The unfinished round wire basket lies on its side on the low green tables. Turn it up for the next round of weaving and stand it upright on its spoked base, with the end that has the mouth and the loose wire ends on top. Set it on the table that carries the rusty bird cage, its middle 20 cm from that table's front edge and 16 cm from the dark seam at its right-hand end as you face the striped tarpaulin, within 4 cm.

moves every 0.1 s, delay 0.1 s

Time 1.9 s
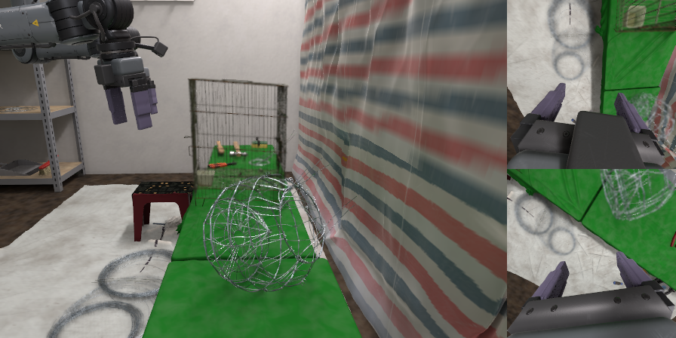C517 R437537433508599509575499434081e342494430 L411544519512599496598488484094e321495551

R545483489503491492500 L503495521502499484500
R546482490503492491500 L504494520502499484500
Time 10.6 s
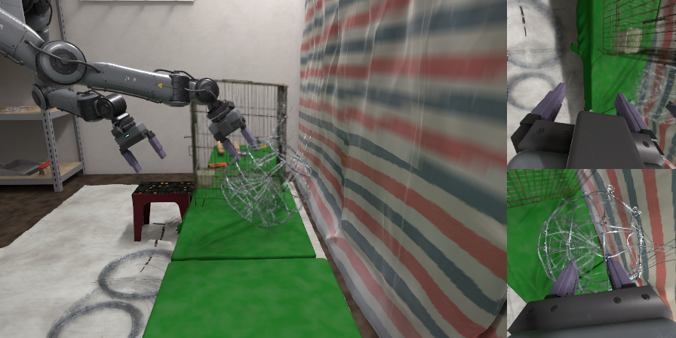C517 R492573510556582503582444490053e388508461 L413587534550587502586451484094e310534581

R478521495502490486500e468543469
R476519488502490486500
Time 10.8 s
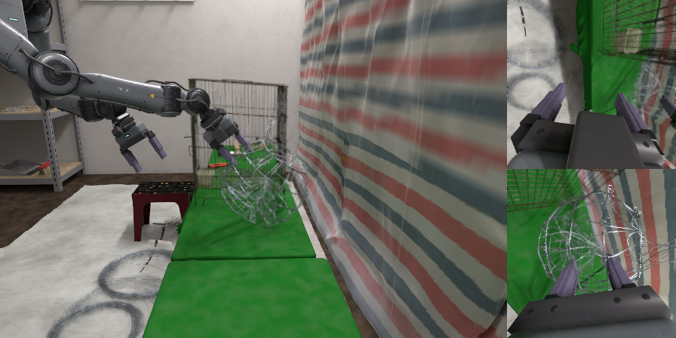C517 R489578513564577509577436496053e382516457 L413587534550587502586451484094e310534581

R476517487502490486500
R478516488502491485500
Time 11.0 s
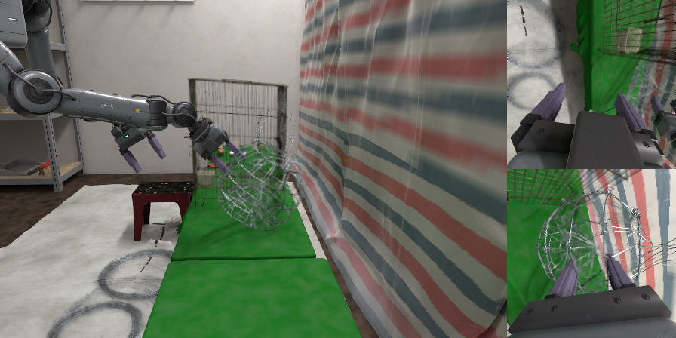C517 R483582510571569515570428500053e374525449 L413587534550587502586451484094e310534581

R479517488502492485500
R480518487501492486500
